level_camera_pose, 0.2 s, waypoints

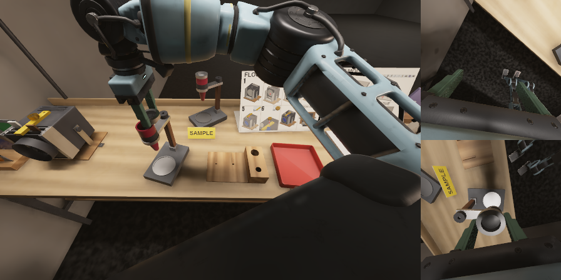R -168 245 309, 1 100 0, -2 0 -100, 53. L -552 202 34, 0 100 0, 92 0 38, 110. Base. Head -22 48. Camera 1345, 0 75 66, 100 0 0
R458561327501600500498500400053 L362551258500600500592500538110 B500500500 E500500

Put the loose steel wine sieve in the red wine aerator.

R456562327501600500498500400043 L362550259500600500592500538110 B499500500
